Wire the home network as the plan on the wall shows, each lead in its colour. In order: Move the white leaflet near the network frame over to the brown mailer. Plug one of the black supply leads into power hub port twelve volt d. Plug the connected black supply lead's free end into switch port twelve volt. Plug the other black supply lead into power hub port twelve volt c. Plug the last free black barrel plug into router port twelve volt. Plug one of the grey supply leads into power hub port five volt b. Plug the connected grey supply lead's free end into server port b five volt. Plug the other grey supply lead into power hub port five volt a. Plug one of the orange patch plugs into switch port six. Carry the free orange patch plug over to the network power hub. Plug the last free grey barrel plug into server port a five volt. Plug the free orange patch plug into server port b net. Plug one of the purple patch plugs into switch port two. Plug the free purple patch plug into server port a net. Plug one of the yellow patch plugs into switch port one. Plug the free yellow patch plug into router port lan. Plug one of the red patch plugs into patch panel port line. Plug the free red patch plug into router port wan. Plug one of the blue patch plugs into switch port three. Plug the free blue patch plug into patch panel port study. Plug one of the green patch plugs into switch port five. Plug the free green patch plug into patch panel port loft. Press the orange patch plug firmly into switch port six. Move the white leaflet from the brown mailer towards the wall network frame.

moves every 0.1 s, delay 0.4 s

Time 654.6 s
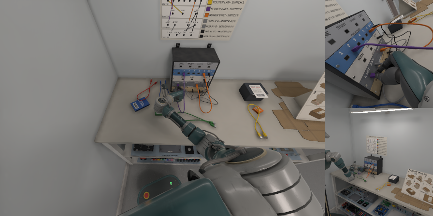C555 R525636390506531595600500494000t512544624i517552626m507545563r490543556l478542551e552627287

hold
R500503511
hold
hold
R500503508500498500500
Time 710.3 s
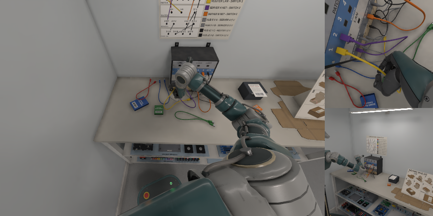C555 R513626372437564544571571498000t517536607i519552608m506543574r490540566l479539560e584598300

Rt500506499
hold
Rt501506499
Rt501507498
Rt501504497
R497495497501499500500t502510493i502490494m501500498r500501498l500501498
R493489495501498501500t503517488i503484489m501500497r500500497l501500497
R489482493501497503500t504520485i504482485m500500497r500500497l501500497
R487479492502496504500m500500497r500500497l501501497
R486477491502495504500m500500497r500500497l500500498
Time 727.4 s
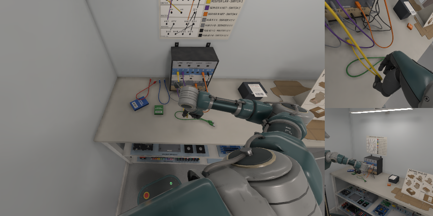C555 R535638332477597492588524541004t518534607i518560608m506543574r490540566l479539559e600582296

R497515490490501504500
R498511493492501503500t500500501
R499506495
hold
hold
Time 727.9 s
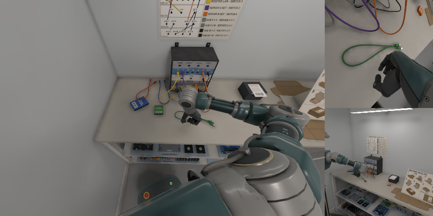C555 R533647326469591472587539531004t518534606i518560608m506543574r490540566l479539559e599584295

hold
hold
hold
hold
hold
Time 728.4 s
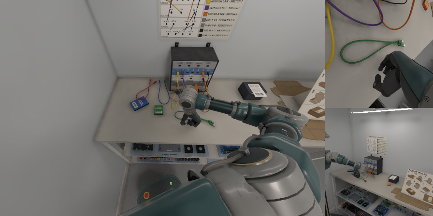C555 R532649324467589467586542529004t518534607i518560608m506543574r490540566l479539559e599585294

hold
hold
hold
R499489502502503502500t500498500i500502500
R499477506505507504500t500493501i499507500
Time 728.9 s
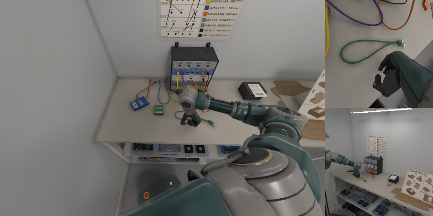C555 R532649324467589467586542529004t518534607i518560608m506543574r490540566l479539559e599585294

R499465509507510506500t499489500i499512500
R499460510508511507500t499490500
R499457511509512507500
R498458512509513508500t500498499
R497459513509513508500
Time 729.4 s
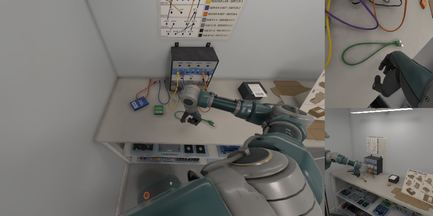C555 R532644326462589473586544525011t518529607i518565608m506543574r490540566l479539559e600583294

R497462516508513508500
R496469522509513508500
R494476527509513508500
R493484531508512508500e498500504
R493490533508511507500
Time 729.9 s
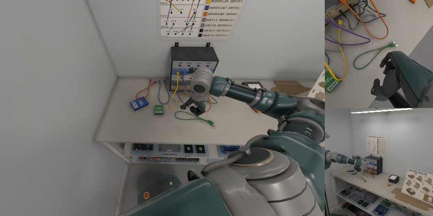C555 R531623334448585497584552514022t517522606i517573608m506543574r490540566l479539559e606572292

R493493534508511506500
R493493534508511507500
R493493535508511507500
R493494533508511506500
R493495528507510505500
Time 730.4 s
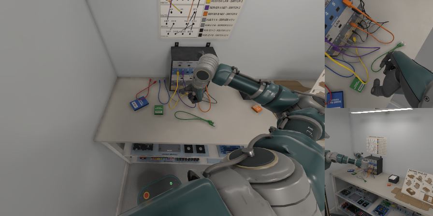C555 R528613350439576521579562504022t517522606i517573608m506543574r490540566l479539559e605571294

R495496521505507504500
R498497511503504502500
hold
R499499498
hold
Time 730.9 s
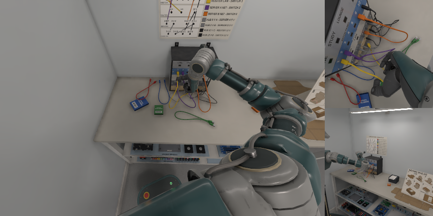C555 R524610368437566541572570499022t517522606i517573608m506543574r490540566l479539559e599578299

hold
hold
R496506498
R493512496
R490518494
R488520494
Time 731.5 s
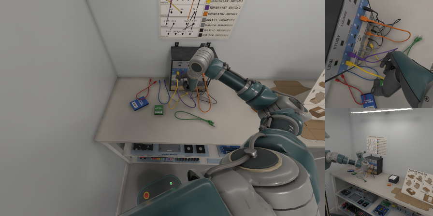C555 R524609370437564544571570498022t517522606i517573608m506543574r490540566l479539559e598579300

R486521497
R486519502
R486516505
R487513507
R489510506
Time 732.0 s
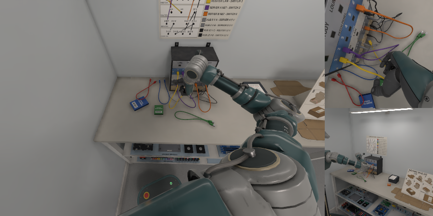C555 R520617368437565544571570498022t517522606i517573608m506543574r490540566l479539559e596582300

R491508504
R495504502
hold
hold
Rt500502501i500497500
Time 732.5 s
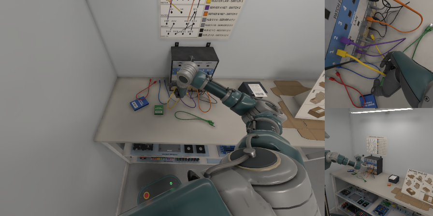C555 R514625372437565544571570498022t517522606i517573608m506543574r490540566l479539559e590589302

Rt500505501i500495500
Rt500504500i500495500
Rt500503500i500495500
Ri501495500
Rt501502500i501495500
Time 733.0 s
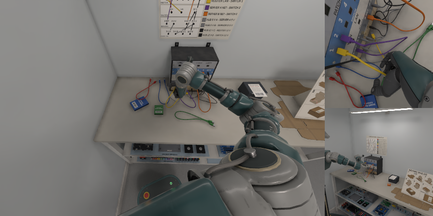C555 R513625372437564544571570498020t517523607i517571608m506543574r490540566l479539559e589590303

Rt501503500i501495500
Rt500503500i500495500
Rt500503500i501494500
Rt500504500i501494500
Rt500504500i501494500
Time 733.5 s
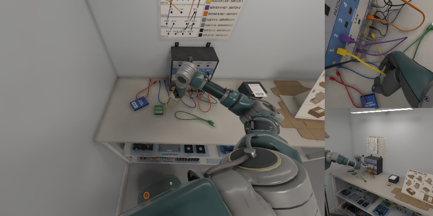C555 R513625372437564544571570498011t518528607i518563608m506543574r490540566l479539559e589590303

Rt500504499i500494499
Rt500504500i500495499
Rt500503500i501495499
R498499498t500503500i501496499
R495495495501499501500t500504500
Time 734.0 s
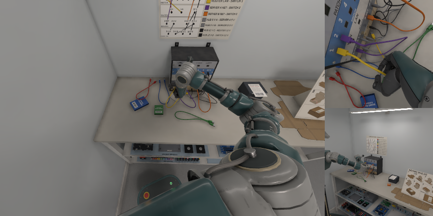C555 R513625372437564544571570498000t518533607i519554608m506543574r490540566l479539559e589590303

R491490491501497503500t500505499i500498499
R487485487502496504500t500505499
R484483485502495504500t500506499e503495500
R483482485502495504500
R484481486502495504500t500506499
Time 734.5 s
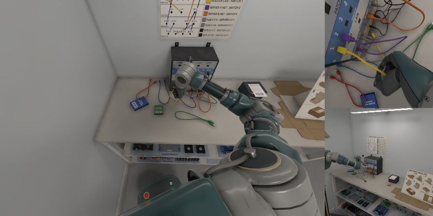C555 R512624371436563543570571499000t518538607i520549608m506543574r490540566l479539559e589590303

R485479487502494504500t501506498
R486477489502494505500t501507498
R488474492502494505500t501504497
R489473494503495505500t502510493i502491493m500500497r500500498l500500498
R490472496503495504500t503516488i503485488r500500497l501500497
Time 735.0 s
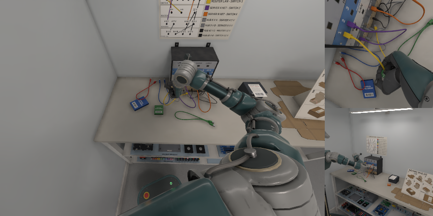C555 R504615365428557540565576507000t517540608i519551609m506543574r490540566l479539559e589589303

R490472498502495504500t504520485i504481485m500500497r500500497
R490471500501495503500m500500497r500500497l501501497
R490471502501496503500m500500497r500500497
R489469505m500500497r500500497l500500498
R488468507m500500497r500500497l500500498
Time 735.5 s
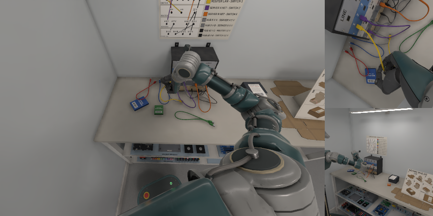C555 R498602362420550535557580517000t517542607i519551608m506544572r490540563l479539557e589587305

R487468510m500500497l500501498
R487470511m500500497r500501498l500501498
R485475515m500500497r500501498l500501498
R483482519m500501498
R480493523m500501498r500501499l500501499e478494514
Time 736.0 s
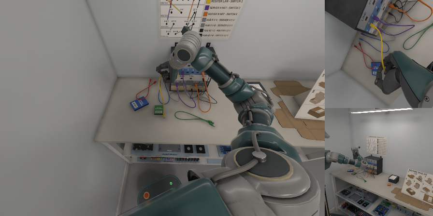C555 R493587364417547532554582520000t517542607i520551608m506544567r490540559l479540553e583584311

R479501525
R479506525r499502499
R479507525
R479508525
R480508524
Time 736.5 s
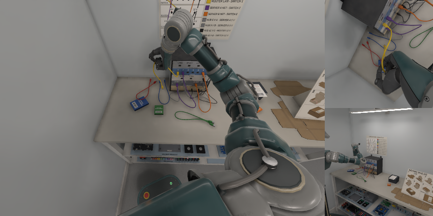C555 R485578375417547531554582520000t517542607i520551608m506545563r490541557l478542551e570580320

R483507520
R487505515
R493502508
hold
hold
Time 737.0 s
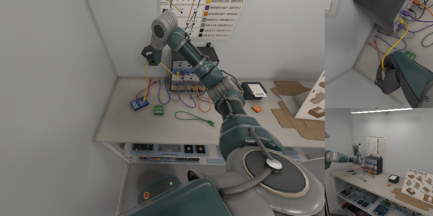C555 R475582388417547531554582520000t517542607i520551608m506545563r490543556l478542551e559580325

hold
hold
hold
hold
R499499498
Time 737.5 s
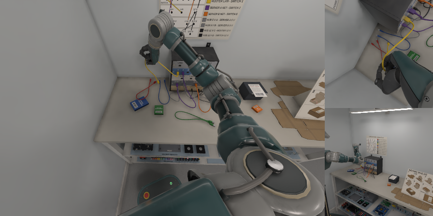C555 R472583391417547532554582520000t517542607i520551608m506545563r490543556l478542551e555580326

hold
hold
hold
hold
hold
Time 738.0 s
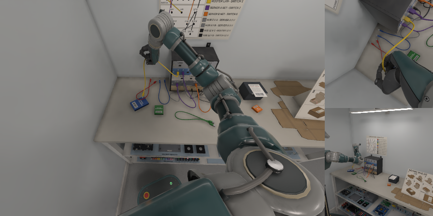C555 R472583391417547532554582520000t517542607i520551608m506545563r490543556l478542551e555580326

hold
hold
hold
hold
hold
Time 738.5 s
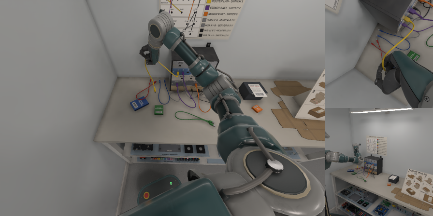C555 R472583391417547532554582520000t517542607i520551608m506545563r490543556l478542551e555580326

hold
hold
hold
hold
hold
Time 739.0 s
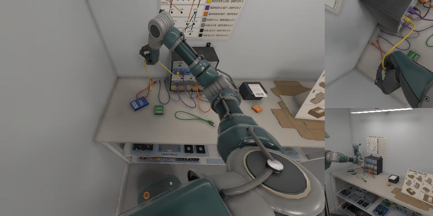C555 R472583391417547532554582520000t517542607i520551608m506545563r490543556l478542551e555580326

hold
hold
hold
hold
hold
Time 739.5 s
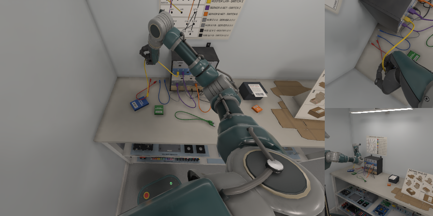C555 R472583391417547532554582520000t517542607i520551608m506545563r490543556l478542551e555580326

hold
hold
hold
hold
hold
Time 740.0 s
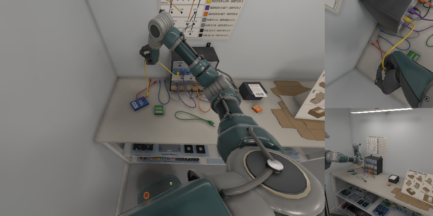C555 R472583391417547532554582520000t517542607i520551608m506545563r490543556l478542551e555580326

hold
hold
hold
hold
hold
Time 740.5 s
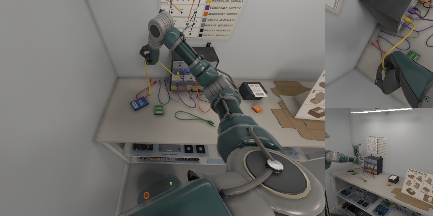C555 R472583391417547532554582520000t517542607i520551608m506545563r490543556l478542551e555580326

hold
hold
hold
hold
hold
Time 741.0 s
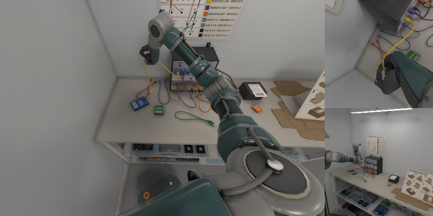C555 R472583391417547532554582520000t517542607i520551608m506545563r490543556l478542551e555580326

hold
hold
hold
hold
hold
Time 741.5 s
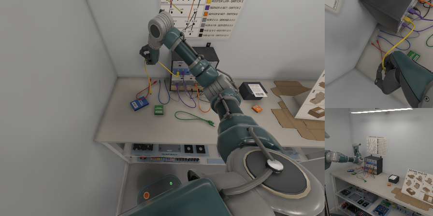C555 R472583391417547532554582520000t517542607i520551608m506545563r490543556l478542551e555580326

hold
hold
hold
hold
hold
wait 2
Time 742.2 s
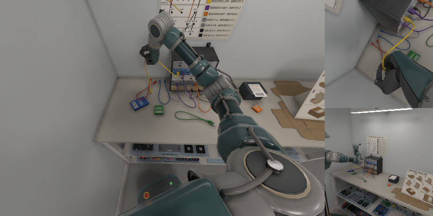C555 R472583391417547532554582520000t517542607i520551608m506545563r490543556l478542551e555580326

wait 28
R498505501
R497511503
R496518506
R496520507
R496522507
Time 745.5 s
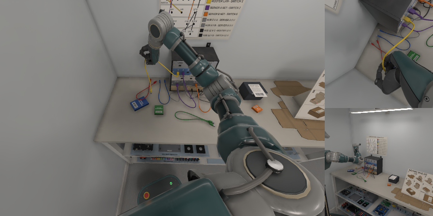C555 R472583391417547532554582520000t517542607i520551608m506545563r490543556l478542551e555580326

R497522506e500506498
R500522504
R504519501
R511514494499499500500
R517508488499498499500
